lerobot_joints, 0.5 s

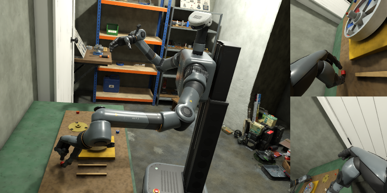R joints 27 54 4 114 -89 63 -119, 509 -103 351, -3 92 -38, 100 1 -5, 96, tips 17 -13 122, 29 106 124, 6 107 125, -18 107 121. L joints 16 66 4 64 96 -58 -82, 592 637 43, 41 23 -88, -70 70 -14, 11, tips 17 -26 124, 25 -65 125, 6 -43 74, -13 -40 66. Torso joints 574. Camera 322 1357 648, -1 -92 -38, -99 -5 13
{"right_j1.pos": 26.8, "right_j2.pos": 53.7, "right_j3.pos": 4.0, "right_j4.pos": 113.9, "right_j5.pos": -89.1, "right_j6.pos": 63.1, "right_j7.pos": -119.1, "right_grip.pos": 100, "right_thumb_x.pos": 16.8, "right_thumb_y.pos": -12.7, "right_thumb_z.pos": 121.9, "right_index_x.pos": 29.1, "right_index_y.pos": 105.9, "right_index_z.pos": 123.5, "right_middle_x.pos": 5.6, "right_middle_y.pos": 107.0, "right_middle_z.pos": 124.6, "right_ring_x.pos": -18.0, "right_ring_y.pos": 106.8, "right_ring_z.pos": 121.1, "left_j1.pos": 15.6, "left_j2.pos": 66.0, "left_j3.pos": 4.1, "left_j4.pos": 64.0, "left_j5.pos": 96.3, "left_j6.pos": -57.6, "left_j7.pos": -81.8, "left_grip.pos": 12, "left_thumb_x.pos": 16.8, "left_thumb_y.pos": -26.3, "left_thumb_z.pos": 123.8, "left_index_x.pos": 25.1, "left_index_y.pos": -64.7, "left_index_z.pos": 125.0, "left_middle_x.pos": 5.6, "left_middle_y.pos": -43.3, "left_middle_z.pos": 74.2, "left_ring_x.pos": -13.1, "left_ring_y.pos": -39.9, "left_ring_z.pos": 66.2, "t1.pos": 574.0}

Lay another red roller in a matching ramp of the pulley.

{"right_j1.pos": 26.9, "right_j2.pos": 53.7, "right_j3.pos": 4.0, "right_j4.pos": 113.9, "right_j5.pos": -89.1, "right_j6.pos": 63.1, "right_j7.pos": -119.1, "right_grip.pos": 100, "right_thumb_x.pos": 16.8, "right_thumb_y.pos": -12.7, "right_thumb_z.pos": 121.9, "right_index_x.pos": 29.1, "right_index_y.pos": 105.9, "right_index_z.pos": 123.5, "right_middle_x.pos": 5.6, "right_middle_y.pos": 107.0, "right_middle_z.pos": 124.6, "right_ring_x.pos": -18.0, "right_ring_y.pos": 106.8, "right_ring_z.pos": 121.1, "left_j1.pos": 15.7, "left_j2.pos": 65.3, "left_j3.pos": 4.1, "left_j4.pos": 63.2, "left_j5.pos": 96.4, "left_j6.pos": -57.7, "left_j7.pos": -83.2, "left_grip.pos": 0, "left_thumb_x.pos": 16.8, "left_thumb_y.pos": -36.2, "left_thumb_z.pos": 123.8, "left_index_x.pos": 23.7, "left_index_y.pos": -54.1, "left_index_z.pos": 125.2, "left_middle_x.pos": 5.6, "left_middle_y.pos": -43.3, "left_middle_z.pos": 74.3, "left_ring_x.pos": -13.2, "left_ring_y.pos": -39.9, "left_ring_z.pos": 66.3, "t1.pos": 574.0}
